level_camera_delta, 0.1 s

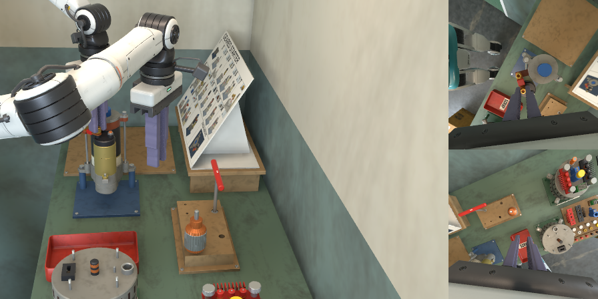R -99 557 996, 0 100 0, -36 0 -93, 19. L -265 609 1229, 0 100 0, 68 0 74, 13. Base. Camera 846, 3 47 88, 100 -7 0

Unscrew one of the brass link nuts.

R500500500 L500500500500500500515 B500500500
